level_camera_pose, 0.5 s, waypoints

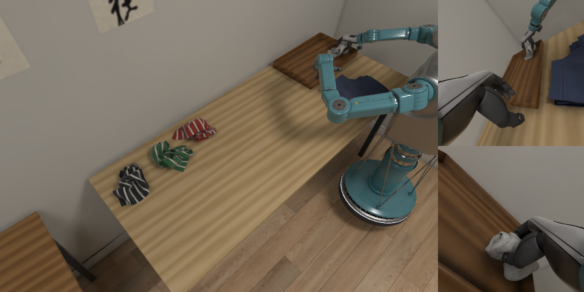R 785 1166 1752, -19 96 21, -63 -28 72, 16, tips 13 32 123, 21 62 125, 4 66 125. L 522 1052 1358, 2 99 17, -12 17 -98, 46, tips 15 -17 124, 21 -77 125, 4 -77 125. Base. Camera 1223, -1 78 63, 100 2 0
R696791688481596521437472572016t500500500i500500500m500500500 L630763589502599517488517402046t500500500i500500500m500500500 B500500500

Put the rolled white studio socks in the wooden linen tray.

R697793687482596520436473572002t503509498i500494498m500498499
